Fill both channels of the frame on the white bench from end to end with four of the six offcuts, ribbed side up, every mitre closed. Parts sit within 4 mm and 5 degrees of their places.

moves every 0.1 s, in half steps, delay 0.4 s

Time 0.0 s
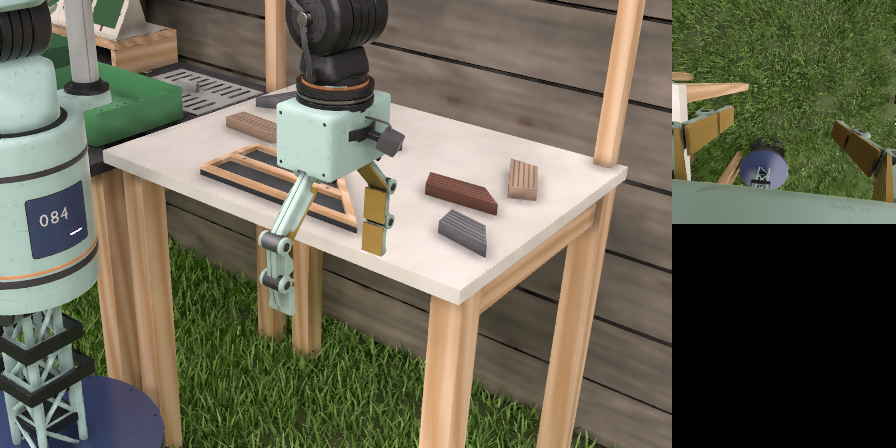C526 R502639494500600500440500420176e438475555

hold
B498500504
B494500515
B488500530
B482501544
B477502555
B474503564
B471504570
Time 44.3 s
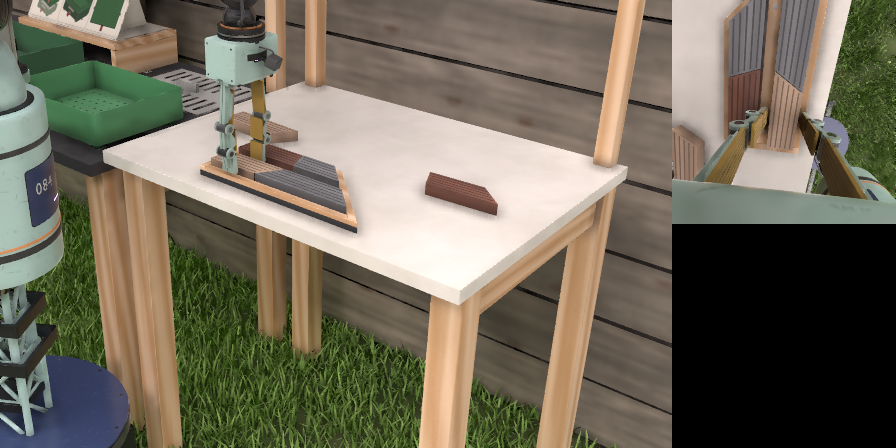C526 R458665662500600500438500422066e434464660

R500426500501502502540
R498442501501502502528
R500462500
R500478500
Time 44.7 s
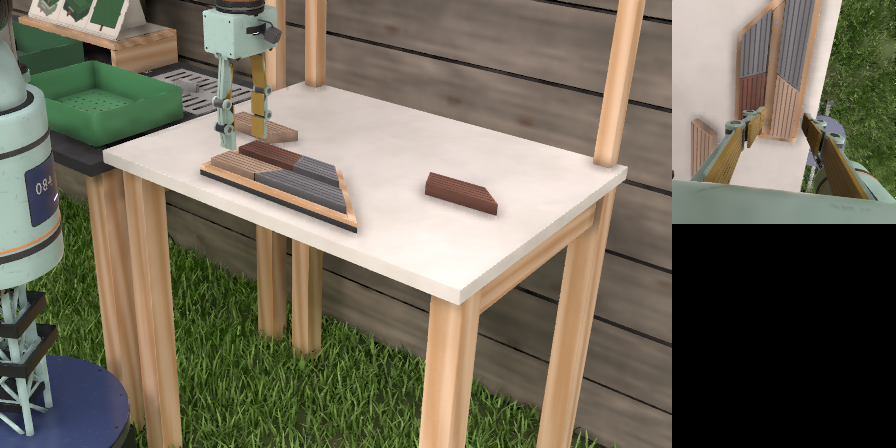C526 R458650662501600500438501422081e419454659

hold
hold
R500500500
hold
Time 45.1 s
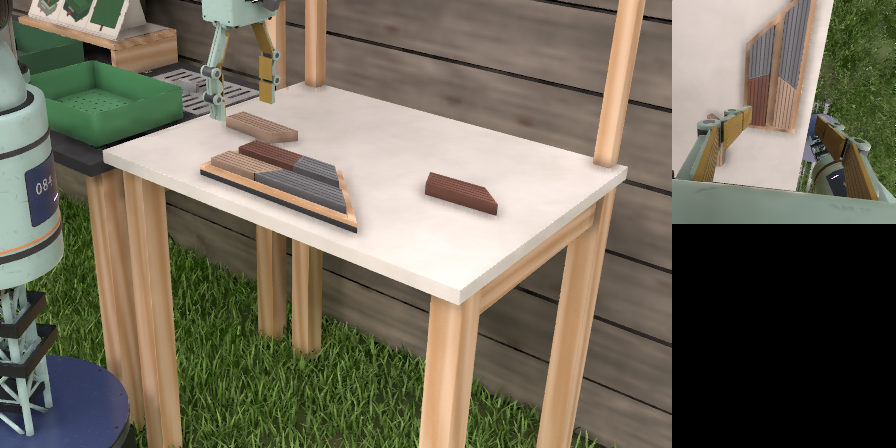C526 R458637662501600500437501422123e405447658

hold
hold
hold
hold
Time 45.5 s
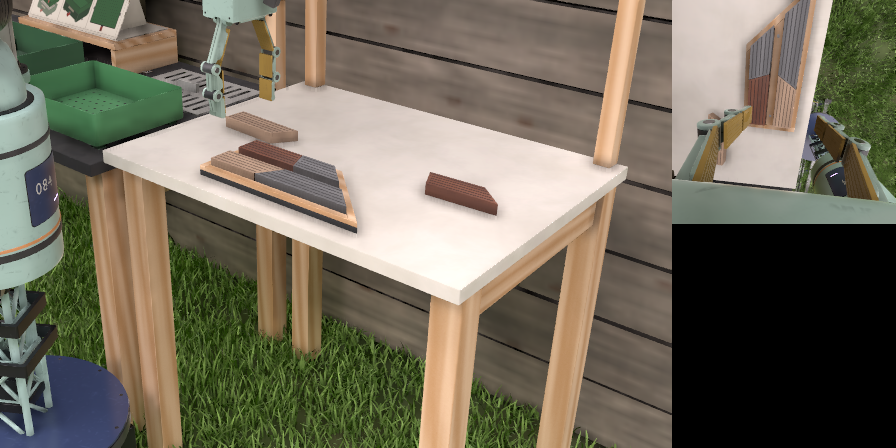C526 R458636662500600500437500422123e404446658

hold
hold
hold
hold
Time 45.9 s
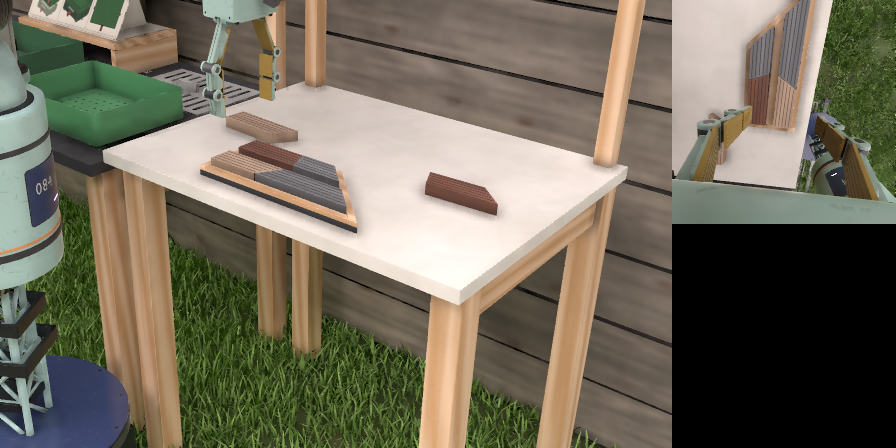C526 R458636662500600500437500422123e404446658

hold
hold
hold
hold
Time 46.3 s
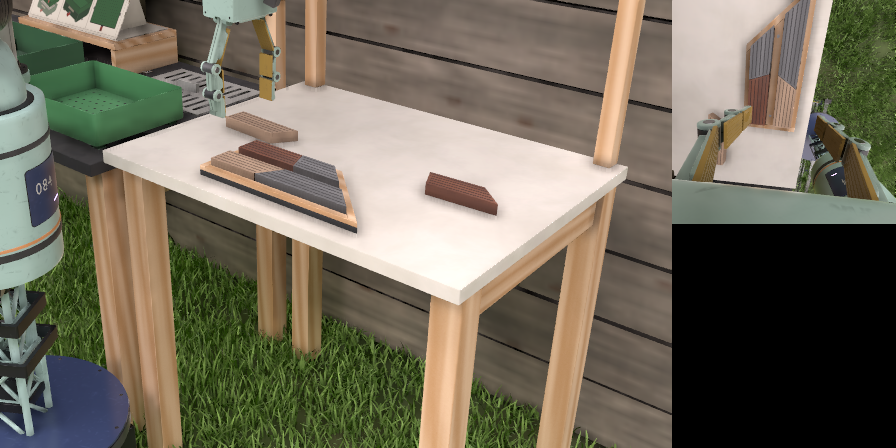C526 R458636662500600500437500422123e404446658

done
